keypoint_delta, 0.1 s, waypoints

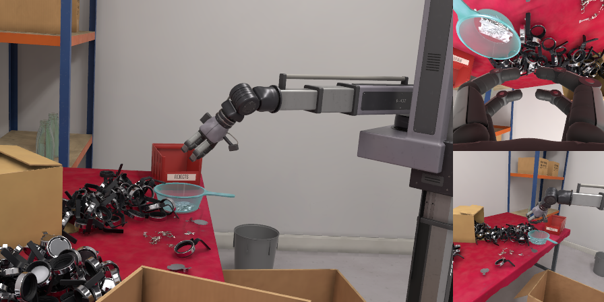R -82 399 1804, -60 77 22, -35 -1 -94, 19, tips 18 -18 130, 18 18 131, -18 18 130, -18 -18 130. Camera 606, 1 20 98, 100 -7 0

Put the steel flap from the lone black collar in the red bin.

R499519500503502504501502496t500500501i500500500m500501500r500499500
